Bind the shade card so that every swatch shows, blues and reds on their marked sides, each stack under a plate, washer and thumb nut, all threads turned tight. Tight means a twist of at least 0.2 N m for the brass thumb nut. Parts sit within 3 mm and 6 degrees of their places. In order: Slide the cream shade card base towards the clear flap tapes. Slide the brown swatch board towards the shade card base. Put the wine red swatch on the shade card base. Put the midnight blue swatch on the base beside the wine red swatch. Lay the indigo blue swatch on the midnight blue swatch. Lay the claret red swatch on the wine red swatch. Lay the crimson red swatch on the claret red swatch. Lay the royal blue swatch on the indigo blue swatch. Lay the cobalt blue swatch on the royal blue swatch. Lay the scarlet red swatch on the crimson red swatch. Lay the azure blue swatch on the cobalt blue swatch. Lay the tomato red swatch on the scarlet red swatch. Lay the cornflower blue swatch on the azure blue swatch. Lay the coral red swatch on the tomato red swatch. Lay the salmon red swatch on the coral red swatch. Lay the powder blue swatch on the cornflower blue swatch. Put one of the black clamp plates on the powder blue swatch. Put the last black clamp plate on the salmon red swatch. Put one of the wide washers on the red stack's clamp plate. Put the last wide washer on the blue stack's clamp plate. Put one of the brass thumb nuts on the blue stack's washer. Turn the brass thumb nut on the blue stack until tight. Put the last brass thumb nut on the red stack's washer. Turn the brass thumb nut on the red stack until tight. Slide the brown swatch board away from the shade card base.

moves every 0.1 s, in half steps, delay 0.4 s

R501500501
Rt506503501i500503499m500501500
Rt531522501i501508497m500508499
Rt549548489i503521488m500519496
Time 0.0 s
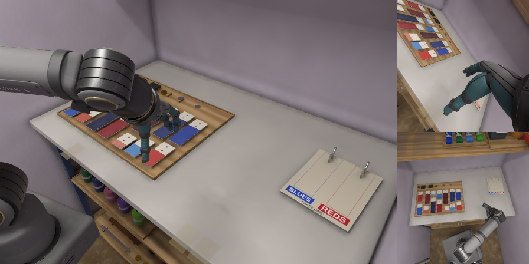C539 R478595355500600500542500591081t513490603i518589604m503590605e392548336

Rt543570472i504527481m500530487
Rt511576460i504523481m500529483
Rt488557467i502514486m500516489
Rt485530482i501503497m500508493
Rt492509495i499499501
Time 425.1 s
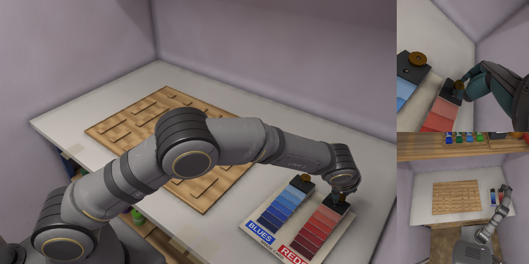C539 R583653367500600500584500554009t514524604i513555604m505536559e493576331

R500500500500552500500
R500498500500544500500t507533484i505468484m500500498
R501498499
hold
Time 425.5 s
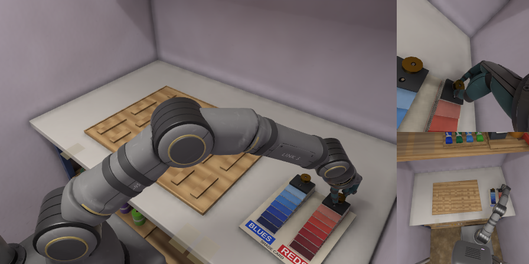C539 R583654367500600500593500538009t511524604i514555604m505536556e491575336

Rt512533484m500501499
R500498497500502500500
hold
hold
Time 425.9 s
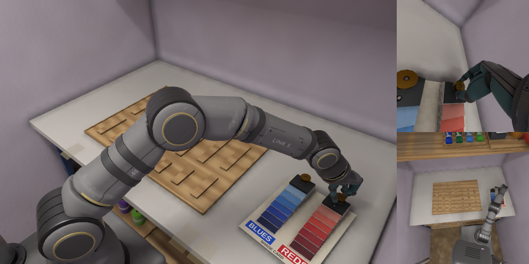C539 R583653367500600500599500517008t507525603i514554604m505536554e488574345

R500500497500512500500t513533483
R500500497500524500500
R500500497500534500500
R500498500500536500500
R500498500500528500500
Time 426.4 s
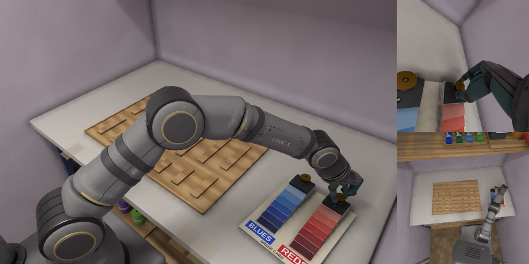C539 R583653367500600500599500516009t507524603i514554604m505537553e488574345

Rt513533483i505469484
hold
hold
hold
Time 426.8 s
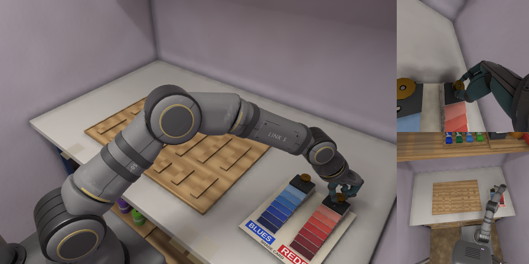C539 R583653367500600501600500502009t509524604i514554605m505537553e486576351

R500498500499512501500
R500498500499522501500
R500498500499532499500t512534483i505470485
R500498500499536499500
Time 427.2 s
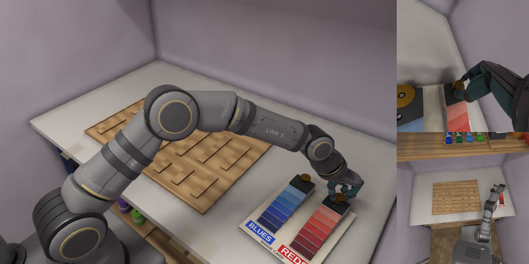C539 R583653367500600501600500495009t510524604i513554604m505537553e485577353

R500498500500536500500
R501498501500534500500
R500498500500526500500
R500498500t514534482i505470484
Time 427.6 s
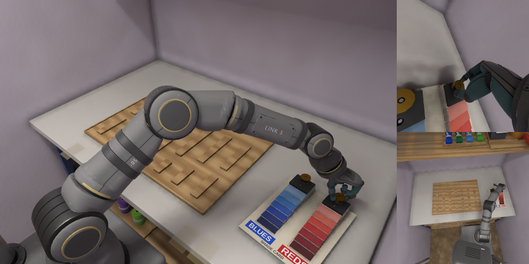C539 R583653367500600500599500487009t511524604i513554604m505537553e485578356

hold
hold
Ri506471485
hold
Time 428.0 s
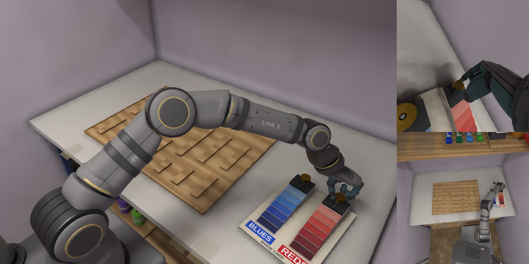C539 R583653367500600500595500470009t510524604i515554605m505537553e484582360

R500498500500508500500
R500498500500518500500
R500500500500528500500
R500500500500534500500
R500498500500530500500
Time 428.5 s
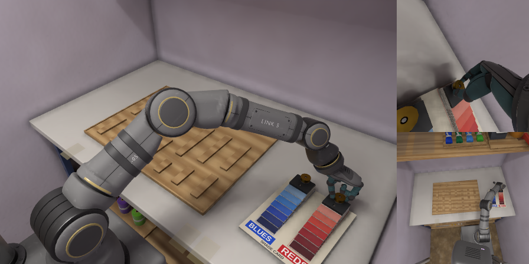C539 R583653367500600500595500467010t513524604i513554604m505537553e484583361

R500498500500522500500
hold
hold
hold
